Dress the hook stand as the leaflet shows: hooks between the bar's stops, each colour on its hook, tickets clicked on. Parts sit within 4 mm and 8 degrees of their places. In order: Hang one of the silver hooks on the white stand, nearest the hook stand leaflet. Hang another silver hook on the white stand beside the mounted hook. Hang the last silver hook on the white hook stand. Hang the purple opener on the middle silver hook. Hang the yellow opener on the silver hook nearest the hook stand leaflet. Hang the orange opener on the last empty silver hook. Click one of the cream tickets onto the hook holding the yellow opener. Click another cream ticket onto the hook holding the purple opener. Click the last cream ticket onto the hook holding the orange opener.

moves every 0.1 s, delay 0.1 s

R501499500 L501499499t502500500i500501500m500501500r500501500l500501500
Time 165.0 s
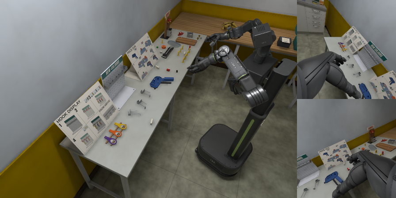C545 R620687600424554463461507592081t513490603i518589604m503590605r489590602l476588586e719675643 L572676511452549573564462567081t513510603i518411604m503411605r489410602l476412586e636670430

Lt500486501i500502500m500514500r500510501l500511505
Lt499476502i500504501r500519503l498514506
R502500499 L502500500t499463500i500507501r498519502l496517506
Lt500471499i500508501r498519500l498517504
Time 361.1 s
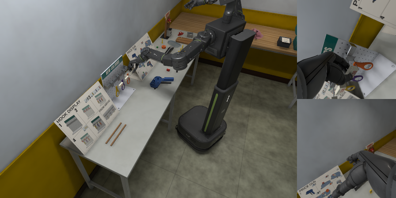C545 R583650676421554471470507595081t513490603i518589604m503590605r489590602l476588586e685637709 L469728561475591465590508458007t513471604i520451605m505451604r491464547l482465543e550672512

Lt502488496i499506498m500505498
Lt503478491i498511496m500510496r500500501l500501501
Lt505465480i497518492m499516491
Lt506461475i496521489m499519488
L501500500i497522489
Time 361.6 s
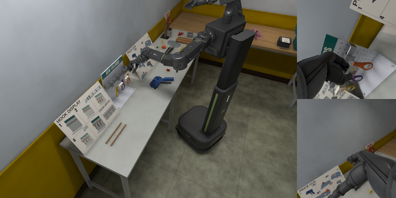C545 R583650676421554471470507595081t513490603i518589604m503590605r489590602l476588586e685637709 L469728561476591465590508458005t513469604i517451605m506451604r491464548l481466543e550672512

L501502500i499522489m498519489r500500499l500499499
L501504500
L502506500i496521489
L501508500
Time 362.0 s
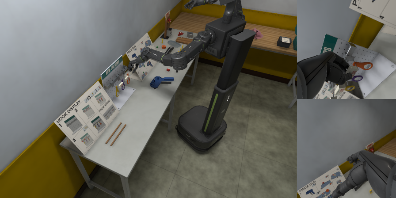C545 R583650676421554471470507595081t513490603i518589604m503590605r489590602l476588586e685637709 L469729561475590465590509458005t512469604i519452605m504451604r491464547l481465543e550672512

L501510500
L501511499
L500512499
L500512499
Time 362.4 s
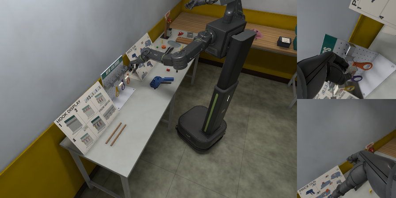C545 R584650676421554471470507595081t513490603i518589604m503590605r489590602l476588586e685637710 L470729562474590465590510458005t511468604i519452605m504451604r491464547l481465543e550672512

hold
L500510498
L500506498
L500501498
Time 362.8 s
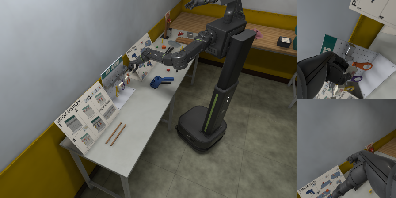C545 R584650676421554471470507595081t513490603i518589604m503590605r489590602l476588586e685637710 L470729562474590466590510458005t510468604i519452605m504451604r491464547l481465543e550672512

L500496498
L501493499
L501492499
hold
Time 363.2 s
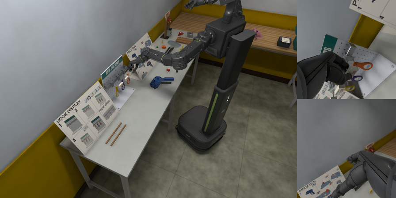C545 R582650676421554471470507595081t513490603i518589604m503590605r489590602l476588586e685637709 L469728562475591465590508458005t512469604i519452605m505451604r491464547l481465543e550672512

hold
hold
hold
hold
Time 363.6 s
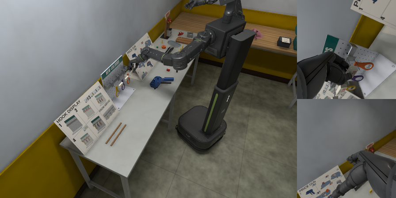C545 R583650676421554471470507595081t513490603i518589604m503590605r489590602l476588586e685637709 L469727561476591465590508458005t512469604i519452605m505451604r491464547l481465543e551672512

L501497500
L502493500
L502489500t506462474r500499500e502504499
L502486500
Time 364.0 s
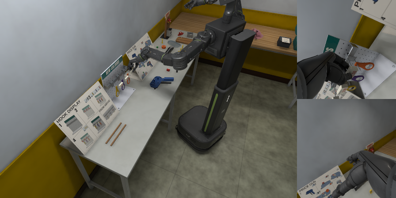C545 R583650676421554471470507595081t513490603i518589604m503590605r489590602l476588586e685637709 L469726561475591465590508458005t512469604i519452605m505451604r491464547l481465543e551672511

L502486500
L501489500
L501493500
hold
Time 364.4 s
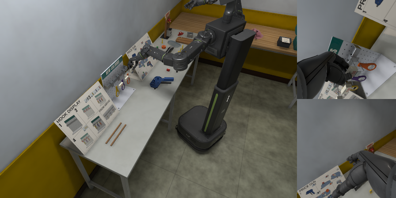C545 R583650676421554471470507595081t513490603i518589604m503590605r489590602l476588586e685637710 L469722561475591465590508458005t512469604i519452605m505451604r491463547l481465543e551673511

hold
hold
L502501499501499501500
L503504498502499501500
L502507499502498501500
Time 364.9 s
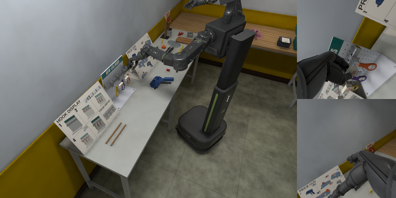C545 R583650676421554471470507595081t513490603i518589604m503590605r489590602l476588586e685637710 L470722561475591466591509459005t512469604i519452605m505451604r491463547l481465543e552673511

L502509499
L501510500
L501511500
L501510500
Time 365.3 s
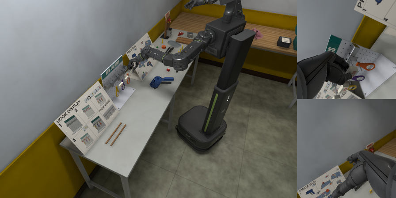C545 R583650676421554471470507595081t513490603i518589604m503590605r489590602l476588586e685637710 L470726561475591467591510460005t512469604i519452605m505451604r491463547l481465543e551673511

L501508500t505462475
L501505500
hold
hold
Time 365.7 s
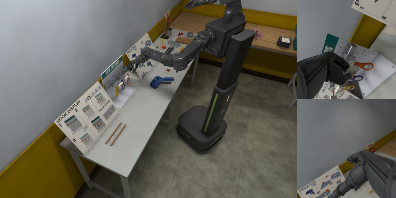C545 R583650676421554471470507595081t513490603i518589604m503590605r489590602l476588586e685637710 L469728561475591467591510460005t511468603i519452605m505451605r491463547l481465543e551672512

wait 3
L501500500
L501501500
L501503500
L501505500
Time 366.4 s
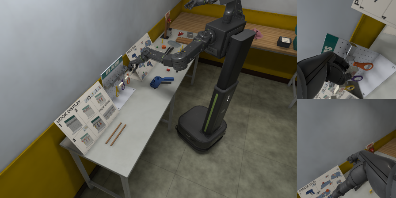C545 R583650676421554471470507595081t513490603i518589604m503590605r489590602l476588586e685637710 L469729561475591467591510460005t510468603i519452605m505451605r491463547l481465543e551672512

L501507500
L501509499
L501511499
L500513499
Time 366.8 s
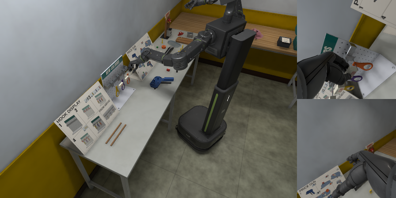C545 R583650676421554471470507595081t513490603i518589604m503590605r489590602l476588586e685637710 L470729562474591467591511460004t509468603i519452605m504451605r491463547l481465543e550672512

L500515499t510462475
L500516498
hold
hold
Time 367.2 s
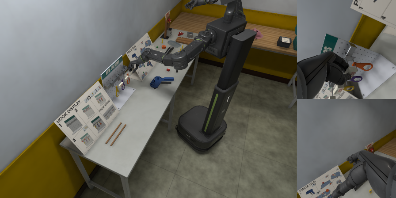C545 R584649676421554471470507595081t513490603i518589604m503590605r489590602l476588586e685637710 L470730562473591467591512460004t509468603i519452604m504451605r491463547l481465543e550672512

L499512498
L500509498
L500504498
L500499498
L500495498
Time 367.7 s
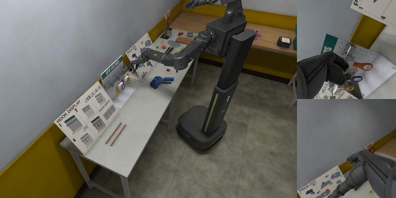C545 R583650676421554471470507595081t513490603i518589604m503590605r489590602l476588586e685637710 L470729562474591467591511460005t510468603i519452604m504451605r491463547l481465543e550672512

L501492498
L501492499
hold
hold
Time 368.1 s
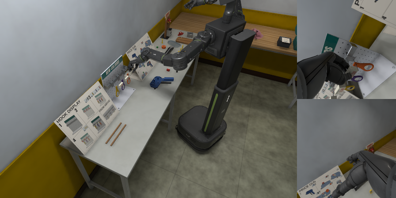C545 R582650676421554471470507595081t513490603i518589604m503590605r489590602l476588586e685637710 L469728561475591467591510460005t511468604i519452605m505451605r491463547l481465543e551672512

hold
hold
L503500500
L503501500t507463475
L503502500
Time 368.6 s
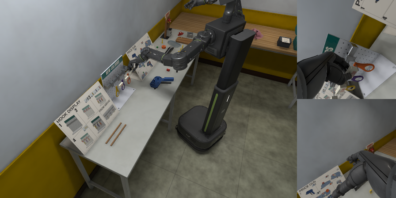C545 R583650676421554471470507595081t513490603i518589604m503590605r489590602l476588586e685637710 L469728561475591467591510460005t511468603i519452605m505450605r491463547l481465543e551672512

L502502500
L502502500
hold
hold
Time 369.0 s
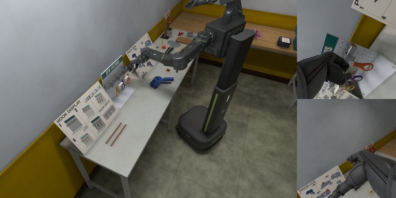C545 R583650676421554471470507595081t513490603i518589604m503590605r489590602l476588586e685637710 L469729561475591467591510460005t511468603i519452605m505451605r491463547l481465543e551672512

hold
Lt504470484i497516493m500516492
Lt501489496i499506498m500506498
Lt501500500i501500500m502500500
